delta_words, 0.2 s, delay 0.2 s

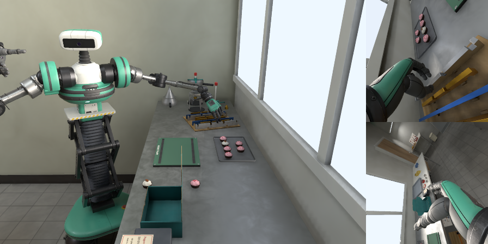R -675 134 1103, 97 4 -23, -22 40 -89, 96, tips 15 -12 123, 21 106 124, 4 106 125, -13 107 122, -28 104 102. L 221 601 1675, 40 91 12, -27 -1 96, 21, tips 15 -29 124, 24 -65 125, 6 -65 125, -10 -40 66, -21 -39 60. Base. Camera 660, 0 35 94, 100 0 0

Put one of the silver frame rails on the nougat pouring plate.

R right 0 L down 10 tipaway 0t500500500i500500499m500500500r500500499l500500500 B500500500
